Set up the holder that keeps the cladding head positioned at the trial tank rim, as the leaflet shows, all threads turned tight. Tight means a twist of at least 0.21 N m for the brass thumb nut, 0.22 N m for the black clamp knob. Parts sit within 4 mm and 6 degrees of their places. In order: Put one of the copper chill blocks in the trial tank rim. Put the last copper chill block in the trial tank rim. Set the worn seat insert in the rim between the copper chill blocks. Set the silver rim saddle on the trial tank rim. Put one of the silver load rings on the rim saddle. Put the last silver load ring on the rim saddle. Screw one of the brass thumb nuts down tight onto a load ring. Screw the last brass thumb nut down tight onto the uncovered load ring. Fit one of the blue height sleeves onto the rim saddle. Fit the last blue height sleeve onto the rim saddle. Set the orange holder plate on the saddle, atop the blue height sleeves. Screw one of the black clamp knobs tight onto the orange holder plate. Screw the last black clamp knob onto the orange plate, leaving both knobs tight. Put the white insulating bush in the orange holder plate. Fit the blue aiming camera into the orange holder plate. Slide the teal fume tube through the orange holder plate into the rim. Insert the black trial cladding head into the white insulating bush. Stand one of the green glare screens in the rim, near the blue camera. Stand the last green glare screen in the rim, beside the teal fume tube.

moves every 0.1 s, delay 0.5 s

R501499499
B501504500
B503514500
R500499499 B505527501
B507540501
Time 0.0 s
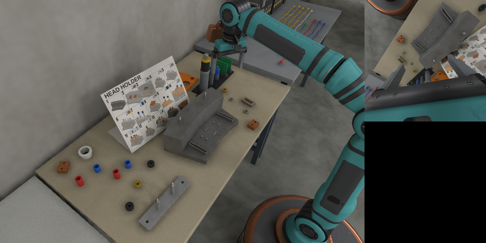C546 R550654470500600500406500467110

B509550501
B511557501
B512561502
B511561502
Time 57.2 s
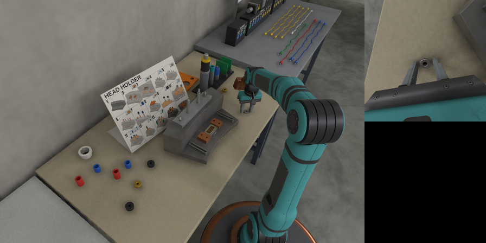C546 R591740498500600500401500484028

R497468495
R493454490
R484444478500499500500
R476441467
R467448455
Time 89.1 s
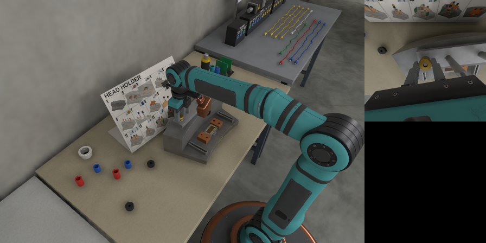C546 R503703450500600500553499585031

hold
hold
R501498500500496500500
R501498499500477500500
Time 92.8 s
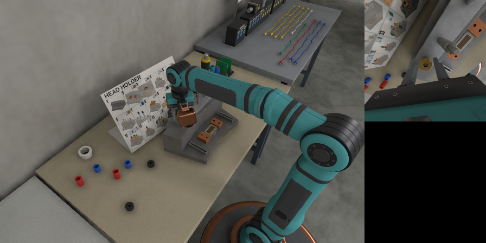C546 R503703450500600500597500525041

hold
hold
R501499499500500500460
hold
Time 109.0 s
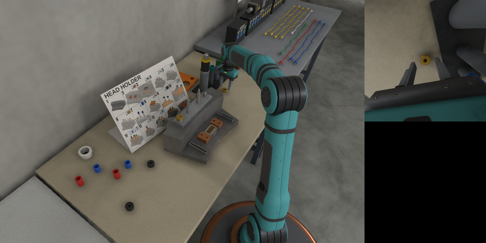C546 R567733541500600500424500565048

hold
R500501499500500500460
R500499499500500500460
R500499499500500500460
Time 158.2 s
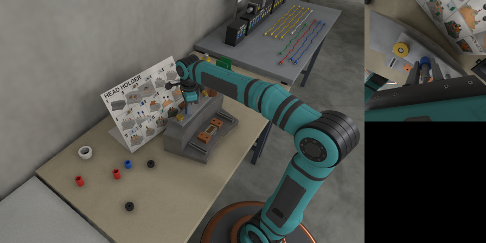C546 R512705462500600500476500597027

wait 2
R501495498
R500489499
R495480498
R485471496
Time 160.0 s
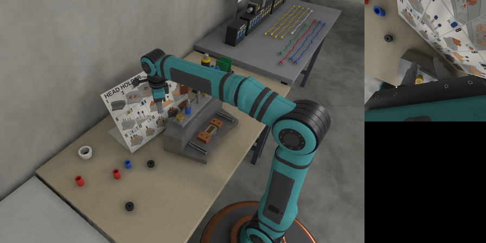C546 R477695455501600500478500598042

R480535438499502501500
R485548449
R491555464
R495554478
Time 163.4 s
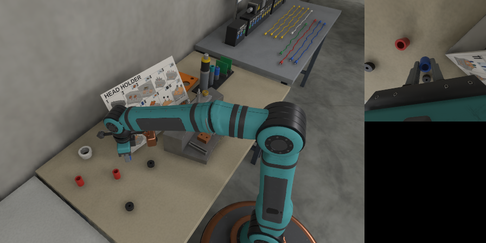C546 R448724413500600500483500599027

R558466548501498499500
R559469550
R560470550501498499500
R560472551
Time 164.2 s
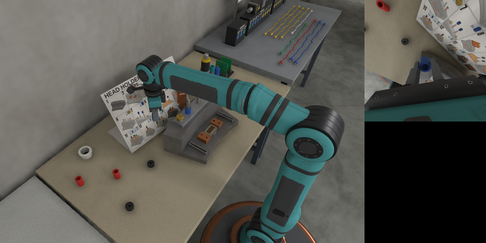C546 R480690441499600500480500598027

R557486548501498499500
R548497540
R538507531
R523513519
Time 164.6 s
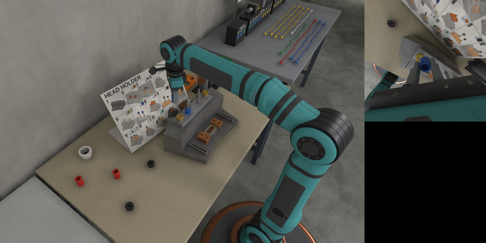C546 R500681458499600499479500598027

R512515510
R504511503
hold
R501501499500500500500
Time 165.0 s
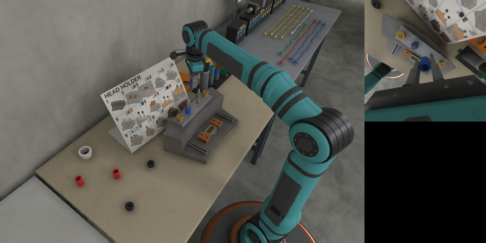C546 R519675474499600500476500597027

hold
hold
R499503500
R498507500
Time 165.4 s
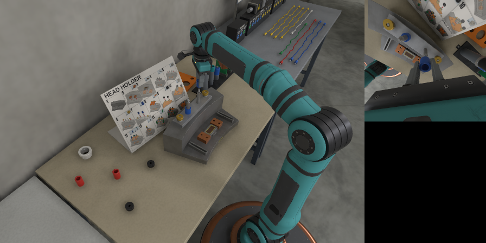C546 R525680479500600500476500597027

R498510500
R499511500
R500513499
R501514499
R501514499
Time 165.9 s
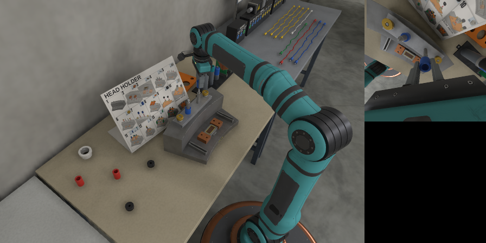C546 R525681479500600500476500597027

R501513499
R501514499
R500517499
R500522500
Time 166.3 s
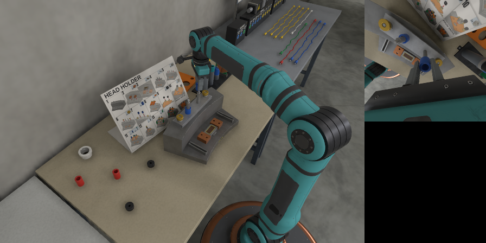C546 R524685480500600500476500597027

R500525499500500500500
R500527499
R500526499
R500521499
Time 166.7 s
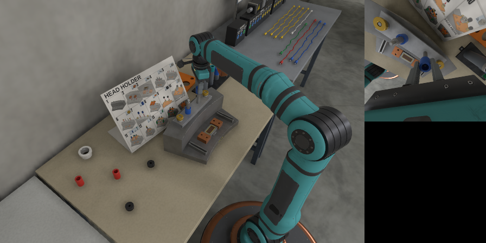C546 R524690480500600500476500597027

R500515499
hold
R500503499
hold
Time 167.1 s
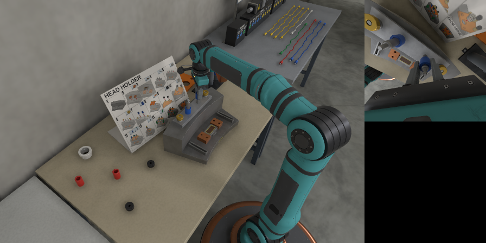C546 R524699480500600500476500597027

hold
R500500499500500500511
hold
hold
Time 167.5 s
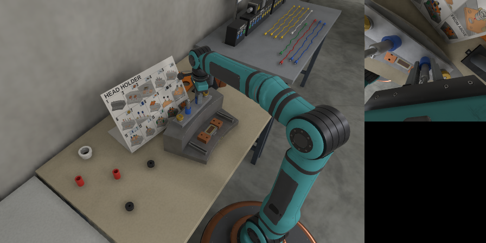C546 R524705480500600500476500597027

hold
R500495499
R500489499
R500476500
R501460500
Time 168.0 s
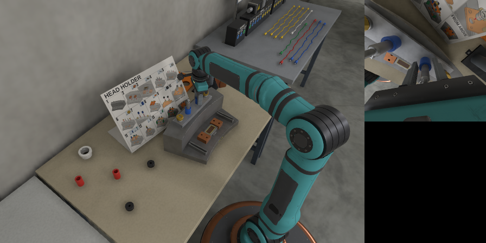C546 R524705480500600500476500597038

R501445500
R501434499
R500434502500499500500
R498442506499498500500
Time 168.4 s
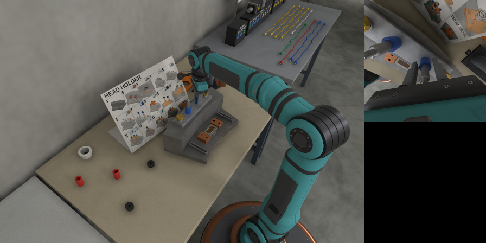C546 R524704480500600500476500597038

R495459516499495500500
R491479528500493500500
R487499541500489500518
R483516552500486500500
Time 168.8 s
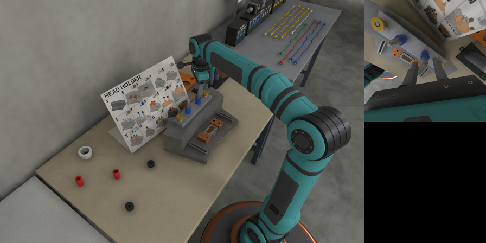C546 R524688480500600500476500597038

R480526561500484500530
R479531565500483500500
R478532567500482500528
R478533567501482501500
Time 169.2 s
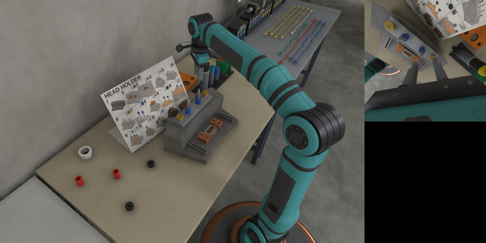C546 R522672484500600500472500596038

R478533567501482501509
R478533567501482501500
R478532568501482500500
R478533568501482500500
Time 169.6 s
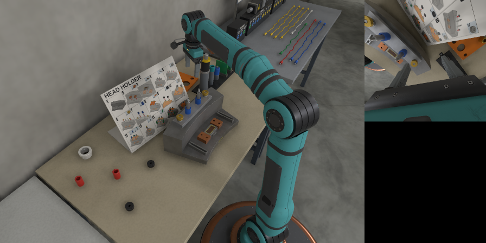C546 R516679504500600499455501589080

R478533567500482500500
R479534566500482501500
R481538559500484501500
R485545548501487501500
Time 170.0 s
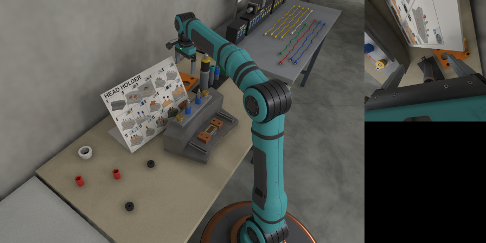C546 R508691528500600499437501577110

R489549533501492501500
R494549518501496500500
R498541507501498500500
R500529502
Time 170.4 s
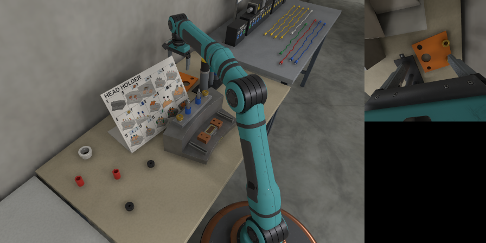C546 R500702551500600499421501561110

R501516500
R500507500
hold
hold
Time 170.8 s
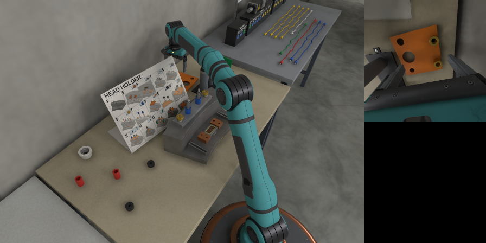C546 R496719565500600499414501551110

hold
R501503499
R502509500500501500500
R502518500
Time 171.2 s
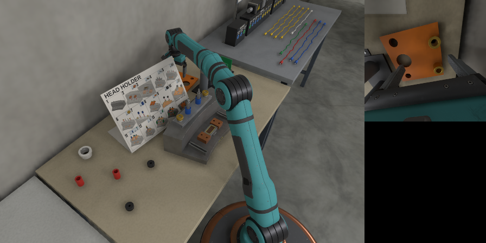C546 R495727566500600500414500551110

R501524501
R501526500
R500523499
R501517499
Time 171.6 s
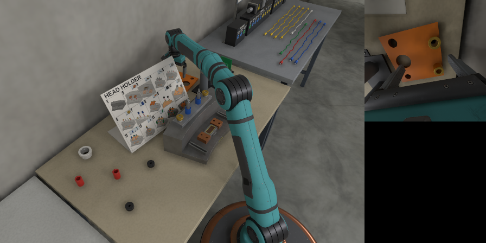C546 R495728566500600500414500551110

R500511499
R501506500
R501502499501500501460
R501499499501500501460
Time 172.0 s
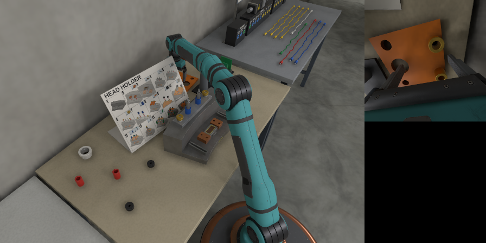C546 R496737566500600499414500551110

R501499499500500500460
R500499500500500500490
R500498500500500500490
R500493500500500500490
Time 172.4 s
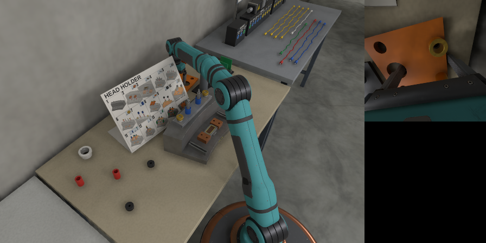C546 R496741566500600500414500551110

R500484499
R500466499
R501446498
R502427499
R501419499
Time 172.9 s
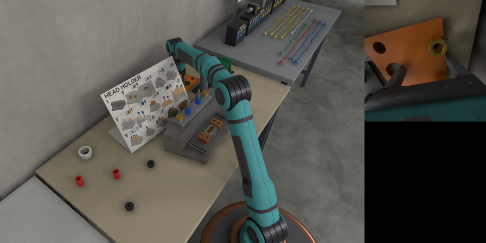C546 R496741566500600500414500551097

R501415500
R501416499
R501416497
R502417494
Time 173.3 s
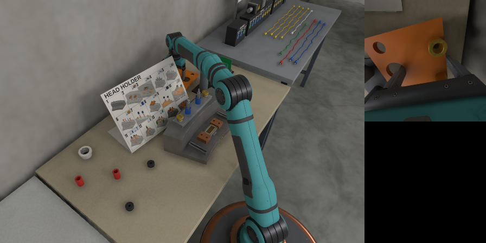C546 R495730566500600500414500551097

R505418486
R508422477
R512430462500501500500
R516440449
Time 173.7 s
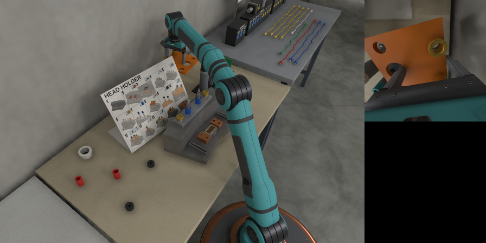C546 R496702566500600500414500551097

R519457438500502500500
R521471433
R522485429500502500500
R522495426499502499500
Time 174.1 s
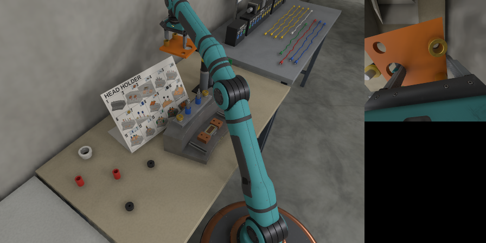C546 R497676561500600500414500551097

R523501423499502499500
R523505422499502499500
R524506422
R524507422500502499500
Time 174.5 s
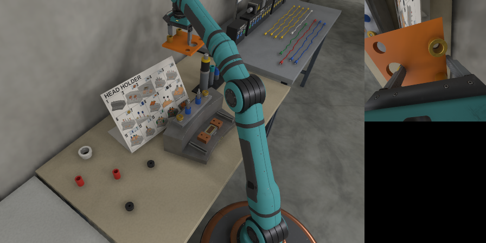C546 R503663540499600500415499553097

R524508423
R523510423499502499500
R522514426
R521518429499502499500
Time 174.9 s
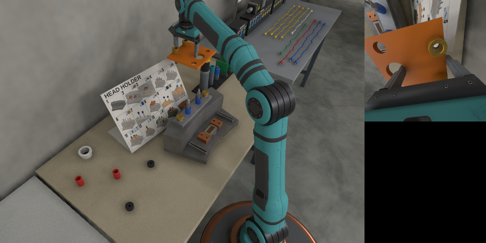C546 R510664514499600500417499556097

R518523440
R514526453
R510524471
R505518485
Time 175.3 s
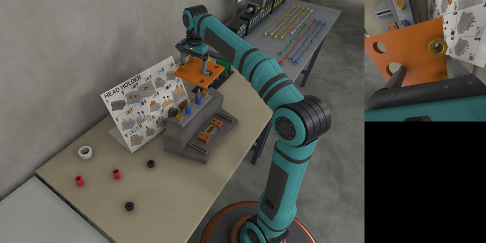C546 R518669488499600501418499557097

R502509494
R501502498
R501498499500501500500
hold
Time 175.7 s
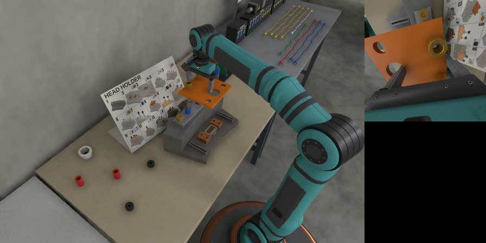C546 R524678468500600501419499559097

hold
hold
R500501499499499499500
R500505500
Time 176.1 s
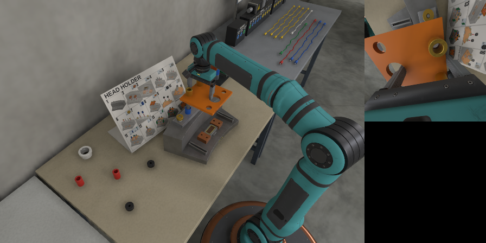C546 R525683466500600500419500558097

R500507500
R500507500500500499500
R500508499
R500511499
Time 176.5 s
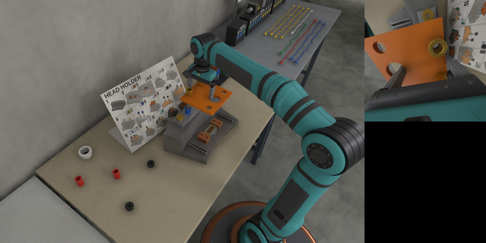C546 R525683466499600500419499559097

R501511499
R501510499
R501508499
R501509499
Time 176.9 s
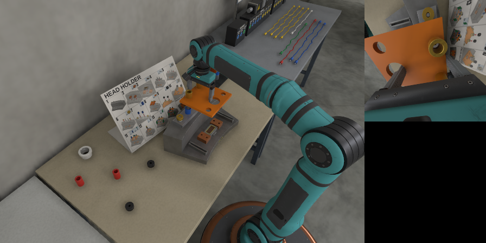C546 R524687466500600500419500559097

R501513499
R501516499
R501515499
R501511499
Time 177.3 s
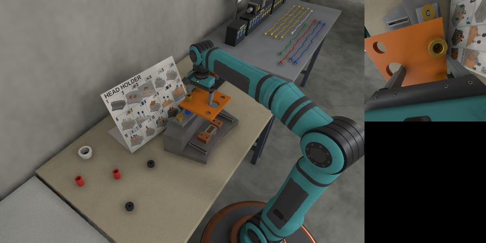C546 R524692466500600500419500559097

R501505498
hold
hold
R501501499500500500512
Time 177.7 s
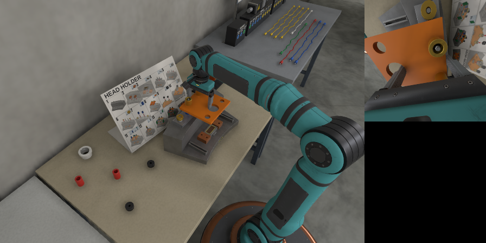C546 R524697466500600500419500559097

hold
hold
hold
R500498499
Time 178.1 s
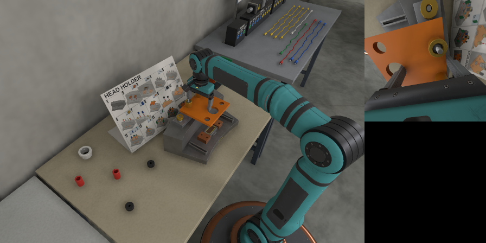C546 R524700466500600500419500559097

R500491499
R499484498500499500500
R492474493500496500500
R482470486500491500500
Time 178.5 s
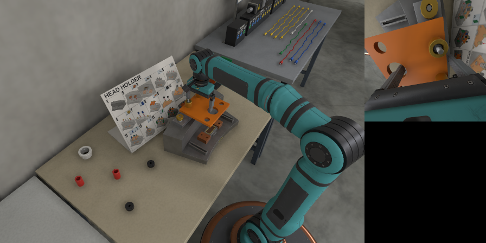C546 R524700466500600500419500559109

R467474475500484500500
R453484466500478500486
R442497459499473500500
R436507455499470500470
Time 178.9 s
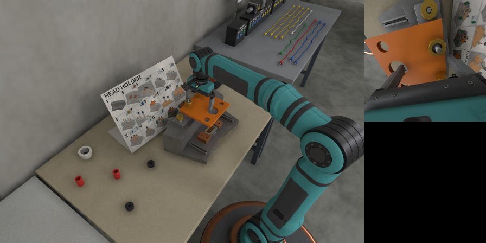C546 R524697466500600500419500558109

R435515452499469500500
R436520449499468501485
R439522447499468501500
R442523443499467501486
